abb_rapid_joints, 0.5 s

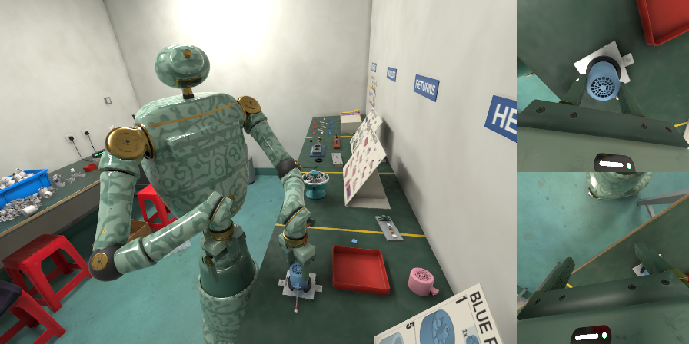R joints 35 35 -57 124 99 -136 114, 322 -149 127, -1 0 -100, -9 100 0, 110. L joints 48 0 -59 69 75 -116 -10, 462 1 70, 0 1 -100, 98 -20 0, 55. Torso joints 414. Base. Camera 805 -407 669, -68 60 -42, 70 70 -13
T_ROB_R: MoveAbsJ [35.3,35.2,-57.0,123.8,98.8,-135.9,114.2], vmax, fine, tool0;
T_ROB_R: g_MoveTo 110.0;
T_ROB_L: MoveAbsJ [48.1,0.3,-58.6,68.5,75.4,-116.0,-10.3], vmax, fine, tool0;
T_ROB_L: g_MoveTo 55.1;
Set_torso [414.0];
Set_base [0.0,0.0,0.0];

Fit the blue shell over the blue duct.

T_ROB_R: MoveAbsJ [35.3,35.1,-56.9,123.6,98.8,-135.8,114.1], vmax, fine, tool0;
T_ROB_L: MoveAbsJ [47.6,0.0,-59.1,66.5,73.4,-113.0,-12.6], vmax, fine, tool0;
T_ROB_L: g_MoveTo 50.0;
